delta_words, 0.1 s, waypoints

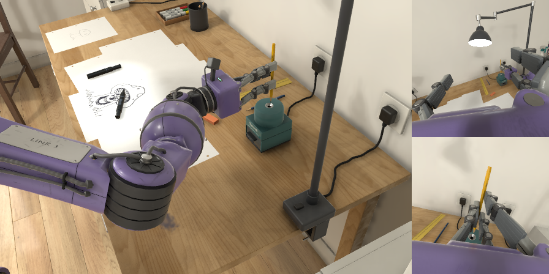R 111 540 799, 87 0 49, 49 0 -87, 7. L -415 235 870, 98 7 19, 20 -2 -98, 128. Camera 768, -5 68 73, 100 8 0

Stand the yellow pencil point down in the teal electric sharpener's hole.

R left 2 down 6 tipaway 0 close 7 L right 0
